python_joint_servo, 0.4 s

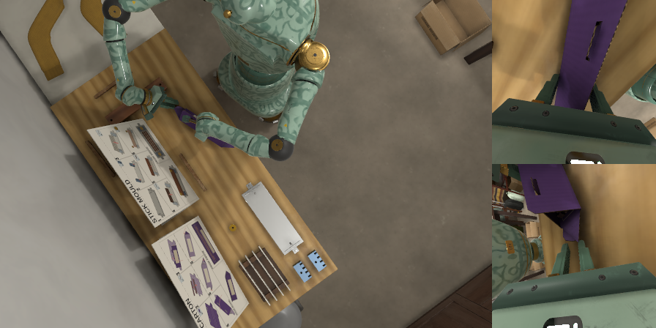R joints 102 33 -122 79 -53 74 -73, 481 -116 28, -41 57 -72, 81 -14 -57, 17. L joints 102 23 -110 101 -113 75 -28, 478 58 23, 2 -12 -99, -99 -10 0, 55. Torso joints 255. Base. Camera 559 317 1528, -5 -3 -100, -62 78 1
right.servo_j([1.781, 0.570, -2.124, 1.385, -0.918, 1.289, -1.277])
right.gripper.move(0.017)
left.servo_j([1.787, 0.409, -1.925, 1.760, -1.976, 1.304, -0.482])
left.gripper.move(0.055)
torso.move(0.255)
base.move(0.000, 0.000, 0.000)

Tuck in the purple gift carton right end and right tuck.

right.servo_j([1.727, 0.588, -2.082, 1.351, -0.881, 1.311, -1.366])
left.servo_j([1.800, 0.330, -1.966, 1.708, -1.990, 1.364, -0.472])
left.gripper.move(0.040)
